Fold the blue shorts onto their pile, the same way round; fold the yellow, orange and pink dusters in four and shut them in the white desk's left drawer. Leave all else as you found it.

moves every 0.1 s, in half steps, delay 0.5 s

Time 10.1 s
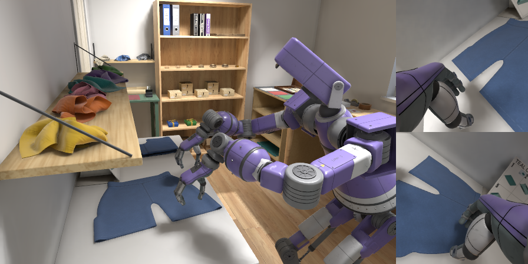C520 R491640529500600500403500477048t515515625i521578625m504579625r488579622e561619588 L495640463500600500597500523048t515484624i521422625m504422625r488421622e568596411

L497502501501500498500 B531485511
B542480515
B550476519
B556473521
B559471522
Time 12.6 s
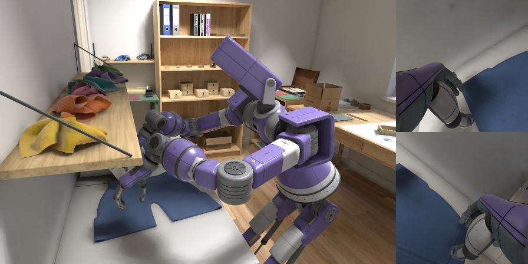C520 R431640521500600500407500464048t515515625i521578625m504579625r488579622e493619589 L444640456500600500593500537048t515484624i521422625m504422625r488421622e524596415

R468538503502498501500 L457534482499498502500
R477546503 L469546489499498502500
R484544504 L480550495e490514525
R491528504499500502500 L490536497
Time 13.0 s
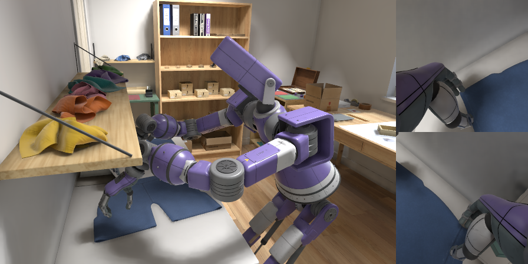C520 R422645522501600500409501460048t515515625i521578625m504579625r488579622e491619585 L432645452501600500592499540048t515484624i521422625m504422625r488421622e520598422

R497510501 L497512498
hold
hold
R500502500
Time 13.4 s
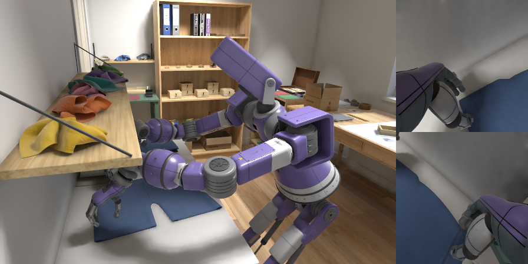C520 R414654522500600501409501458048t515515625i521578625m504579625r488579622e491621581 L423654448500600500591500542048t515484624i521422625m504422625r488421622e515602430

R500506500 L500506500
R500510500 L500510500
R500512500 L500512500
R500512500 L500512500
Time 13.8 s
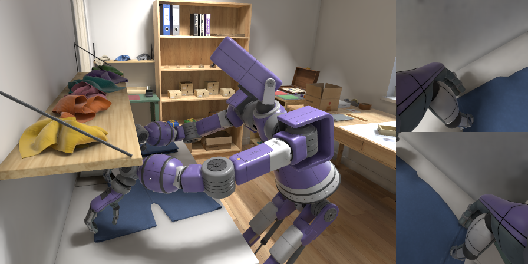C520 R414656523500600500409500458048t515515625i521578625m504579625r488579622e491622581 L422657448500600500591500542048t515484624i521422625m504422625r488421622e515602431

R500512500 L500512500
R502512501 L500512500
R502512501 L499512502
R500512500 L499512502
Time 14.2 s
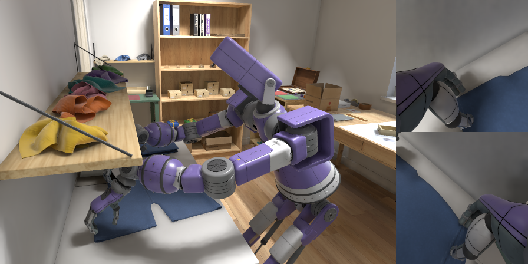C520 R414658523500600500409500458048t515515625i521578625m504579625r488579622e491622581 L422658448500600500591500542048t515484624i521422625m504422625r488421622e515602431

R500512500 L500512500
R500514500 L501512498
R500512500 L500512500
R500512500 L500512500
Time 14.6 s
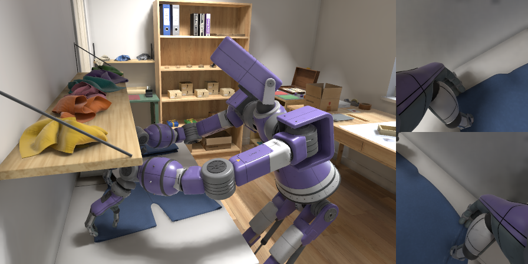C520 R414660523500600500409500458048t515515625i521578625m504579625r488579622e492624581 L422660448500600500591500542048t515484624i521422625m504422625r488421622e515604432

hold
hold
R500500500 L500500500
hold
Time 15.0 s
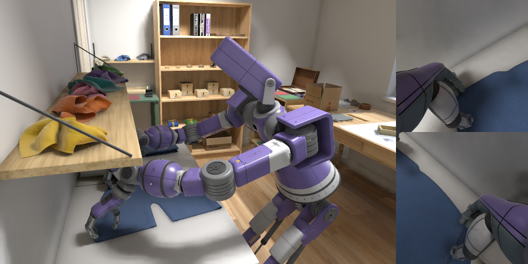C520 R414663523500600500409500458048t515515625i521578625m504579625r488579622e493625581 L422663448500600500591500542048t515484624i521422625m504422625r488421622e515605432

Lt500501500
Lt500501501
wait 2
R500502500
R502504501 L500504500
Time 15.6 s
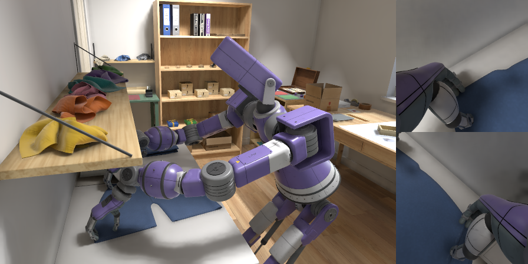C520 R414664523500600500409500458048t515515625i521578625m504579625r488579622e493625581 L422664448500600500591500542048t515484625i521422625m504422625r488421622e515606432

R502506501 L500506500t500502500
R500506500m500499500
Rm500499500 L500508500
R500508500
hold
Lt501502499
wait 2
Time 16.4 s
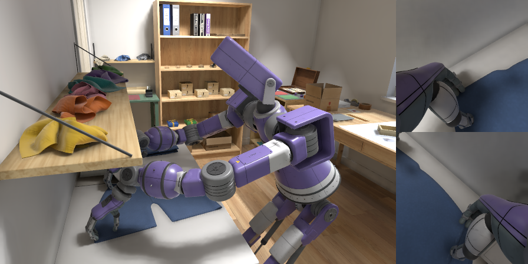C520 R414664523499600500409499458048t515515624i521579625m504578625r488579622e493625581 L422664448500600500591500542048t515484625i521422625m504422625r488421622e515606433

hold
R502508501t500505500i500495500m500495500r500495500 L502506501t500496500i500505500m500505500r500505500
R503510502 L503508502t500495501
Rt500505500i500495500r500495500 L503508502r500505500
R503508502t500505500i500495500m500496500r500495500 L504508500i500505500m500504500r500505500
R505510503i500495500m500496500r500495500 L504510500t500496500i500505500m500504500r500505500
Rt500505500i500494500m500496500r500495500 L504510500t500496500i500505500m500504500r500505500
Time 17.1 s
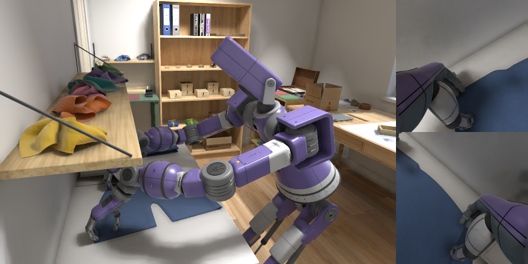C520 R414664523499600500409499458048t515515624i521578625m504578625r488579622e493625581 L422664448500600500591500542048t515485624i521422625m504422625r488421622e515606433

R505510503t500505500i500494500m500496501r500495500 L506508501t500496500i500505500m500504500r500505500
R505510503t500505500i500494500m500496501r500495500 Lt500496500i500505500m500504500r500505500
R504510505t500505500i500494500m500496501r500495500 L503508502t500496500i500505500m500504500r500505500
R504510505t501506500i500493500m500495500r500495500 L503508502t500496500i500505500m500504500r500505500
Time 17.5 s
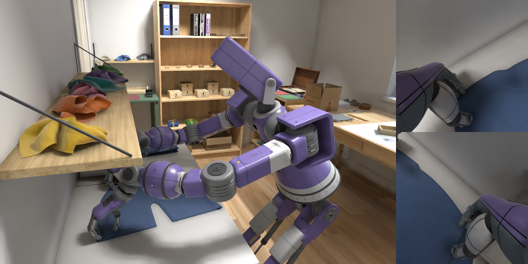C520 R415664523499600500409500458039t515518625i521572626m504573625r488572622e493625581 L423664448500600500591500542038t515481624i521428625m504428625r488428622e516606432

R505510503t500506500i500493500m500495500r500495500 L504510500t500496500i500505500m500504500r500505500
R505508503t500506500i500493500m500495500r500495500 L504508500t500496500i500505500m500504500r500505500
Rt500507499i500492499m500495500r500495500 L504508500t500495500i500506500m500504500r500505500
R502510504t501507499i500492499m500495500r500495500 L504510500t500495500i500506500m500504500r500505500
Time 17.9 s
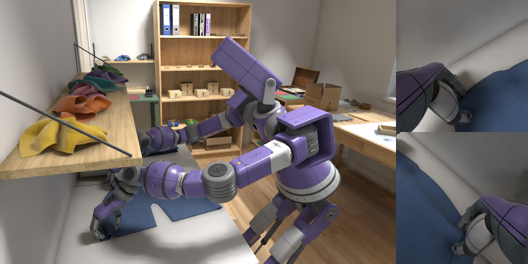C520 R416664523499600500409499458030t514522625i521566626m504568625r488566622e494625582 L424664449500600500591500542029t515477624i521433625m504433625r488434622e516606431

R504510505t500507499i500492499m500495500r500494500 L504510500t500495500i500506500m500504501r500505500
R504508505t500505500i500493499m500495500r500494500 L506508501t500495500i500506500m500504501r500505500
R504508505t500505500i500493499m500496500r500494500 Lt500495500i500506500m500504500r500505500
R504510505t500505500i500494498m500496500r500494500 L504510500t500495500i500507499m500505500r500506500
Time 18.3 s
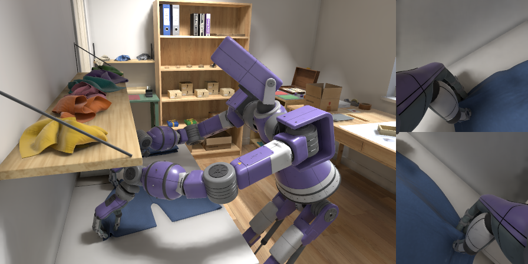C520 R417664524499600500409499458018t515527625i521559626m504562625r488560622e494625583 L425664449500600500591500542020t515473624i521439626m504438625r488440622e517606430

R504510505t500506499m500496500r500494500 L504510500t499494500i500508498m500505500r500506500
Ri499498499m500495500 Lt499493500i500506498m500505500r500505500
Rt500502500i499499500m500495500 Lt499498500i500503499m500506500
Rt500503499m500499499r500499499 L501510498m500506499
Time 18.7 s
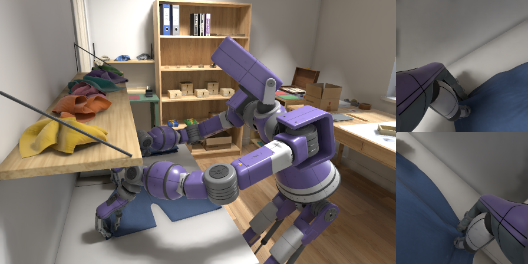C520 R417664524499600500409499458006t515533625i522552626m504555625r488553622e495626584 L426664450499600500591500542008t516468625i521446626m504443625r488446622e517606429

Rt501516496i499491497m500496498 L501510498t500490497i499506498m500502499
Rt503529489i498483493m500493496 Lt501476492i498513495m500504497
Rt505538482i497477489m501489495 L503508499t503464485i497520491m501508495
Rt505538481 Lt504461481i497523489m501510494
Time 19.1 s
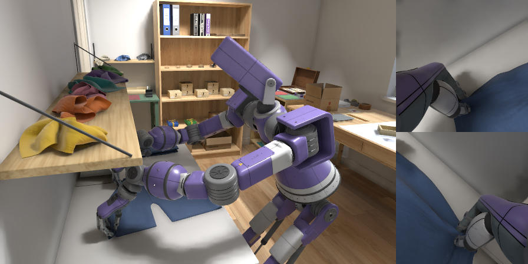C520 R418664524499600500409499458003t515534625i521552626m504552626r487547622e495626585 L426664450499600500591500542003t516466626i522449626m504448626r487452622e517606429

Rm501488494
hold
hold
R502502501499500497500 L504492500
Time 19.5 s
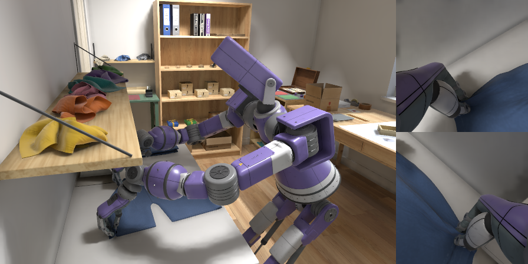C520 R418664524499600500409499458002t515535625i523551626m504552626r487548622e495626585 L426664450499600500591500542000t516464625i521449626m504450625r488453622e517607429

R503492502 L508476502
R505484503501500498500 L510464503
R505480503 L512460507
R507480504 L518462508
R509480505 L522466510
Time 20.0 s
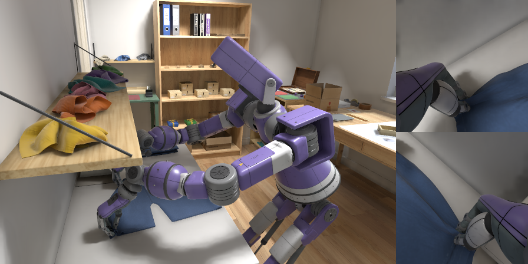C520 R418664525499600500409499458001t516535625i522551626m506552626r487548622e495626585 L427664450500600500591500542000t516463625i522449626m506450625r488453622e518607429

R512480507 L524470511
R513482505 L524468511
R513482505 L524468511499500497500
R513482505 L525470512e505482487
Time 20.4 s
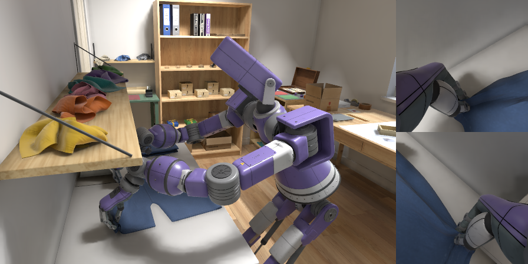C520 R419661525500600500409500458001t516535625i522551626m506552626r487548622e495625586 L429657451500600500591500542000t516463625i522449626m506450625r488453622e518604426

R512484507 L529474514e506484485
R514486508 L530476515e509488484
R517486507 L532480516e508492486
R516484509 L533478515
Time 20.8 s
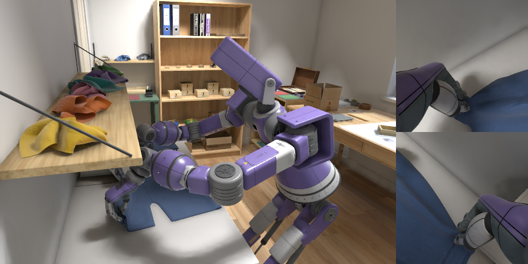C520 R422656526500600500409500458001t516535625i522551626m506552626r487548622e495624588 L434649454500600500591500542000t516463625i522449626m506450625r488453622e520601422

R517486507 L533480515
R515486506 L529480514
R509492505t504538481 L520486509
L507494504
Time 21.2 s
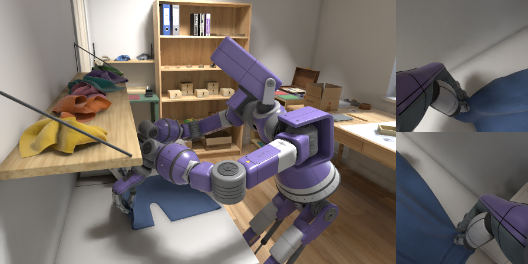C520 R425653528500600500409500458001t516535625i522551626m506552626r487548622e496623591 L440644457500600500591500542000t516463625i522449626m506450625r488453622e522599419

R500500500
hold
hold
R507496504499500502500 L514488508501502503500
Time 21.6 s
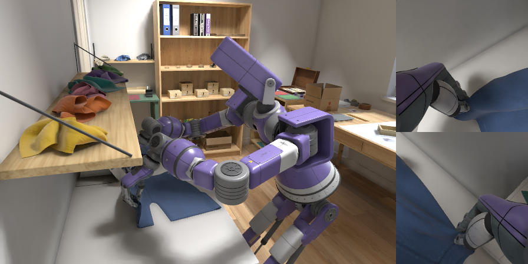C520 R427650529500600500409500458001t516535625i522551626m506552626r487548622e497622594 L446640459500600499591500543000t516463625i522449626m506450625r488453622e523598417

R513494505498500503500 L527474513499504506500
R518492508497500505500 L535464516498506508500
R518492508496500507500 L537464517497506505500
R517492510496500507500 L537468517497506505500
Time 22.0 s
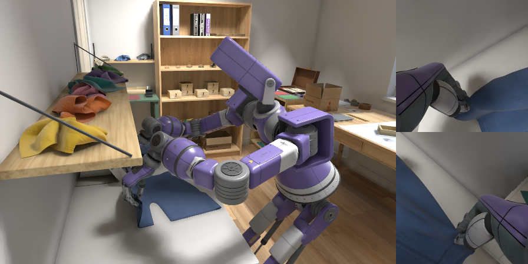C520 R427650529501600500409501458001t516535625i522551626m506553626r487548622e497622594 L446640459501600500591500542000t516463625i522449626m506450625r488453622e523598417

R517494507497500505500 L536470518499506506500e506482490
R520494509498500508500 L540472519498506508500
R522496510497500510500 L547478523498508508500t504463481
R524496514494500510500 L553482524498510508500
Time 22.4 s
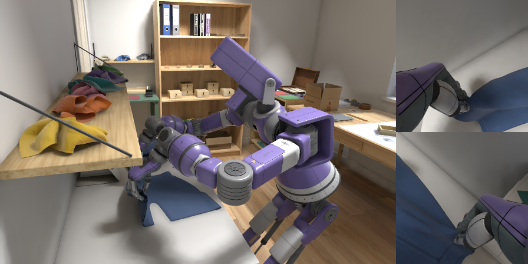C520 R430649530497600498409496458001t516535625i522551626m506553626r487548622e500622597 L453634462496600498592504539000t516463625i522449626m506450625r488453622e525596414

R524496511494500510500 L549484524496510507500
Rm499487493 L529490514
R503500502 L511496504499502502500
hold
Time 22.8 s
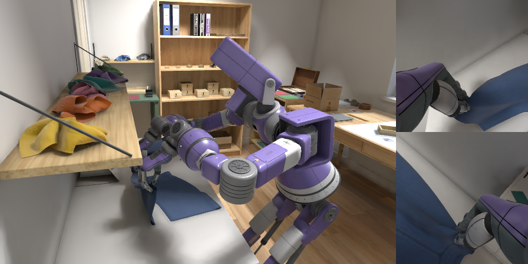C520 R434648532492600496410491458001t516536625i522551626m506553626r487548622e503622601 L459629465491600497593509535000t516463625i522449626m506450625r488453622e526594412

hold
hold
R500500500500498500500 L498500499
R498500496 L498500496 B499500498
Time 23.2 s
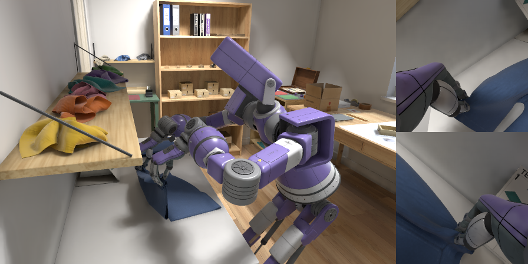C520 R437647533486599493410485458001t515536625i522551626m504553626r487548622e508621607 L467626469486599496594514530000t516463625i522448626m506450625r488453622e528594410

R493500492500498500500 L498500492500498500500 B498501495
R492500486500498500500 L500498488500496500500 B497502493
R492500482500496500500 L499498486500496500500 B497502491
R489500480500496500500 L498500483500496500500 B496502490
R485500478500496500500 L497500482500496500500 B495503488
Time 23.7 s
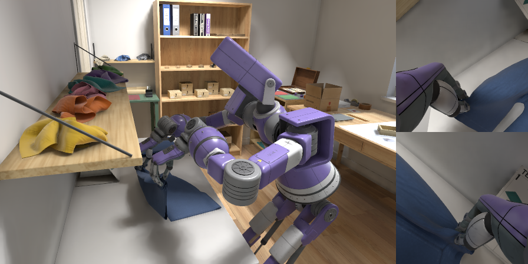C520 R437647533486599493411485458001t515536625i522551626m504553626r487548622e508621607 L467626469487599496594514530000t516463625i522448626m506450625r488453622e528594410

R484500472500494500500 L499500478500494500500 B494503486
R484500468500494500500 L499500474500494500500 B494504484
R482500464500492500500 L497500473500492500500 B493504482
R480500463500492500500 L495500472500492500500e511492488 B492504481
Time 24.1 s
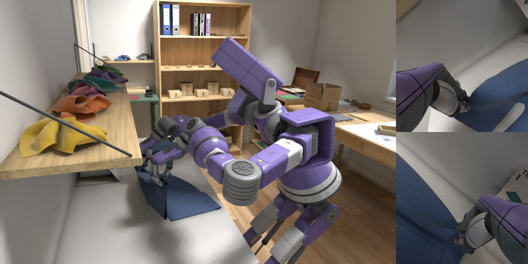C520 R437647533487599493411485458001t515536625i522551626m504553626r487548622e509622605 L467626469487599496594514530000t516463625i522448626m506450625r488453622e528594410

R479500460499492502500 L497500468500492500500 B492504480
R477500459499492502500 L497498466500492500500 B492505478
R475500455502492501500 L495500465500492500500 B491505477
R472500452500490500500 L494500462500490500500 B490505476
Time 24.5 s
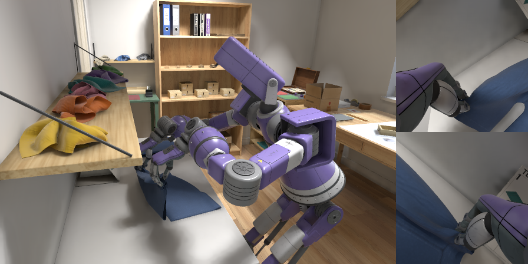C520 R437647533487599493410485458001t515536625i522551626m504553626r487548622e511624603 L467626469487599496594514530000t516463625i522448626m506450625r488453622e528594410

R474498453500490500500 L498500464500490500500 B490505476
R472500452500490500500 L496498463500490500500 B490506475
R473500450500490500500 L495500460500490500500 B490506475
R473500450499490502500 L495500460500490500500 B490506475
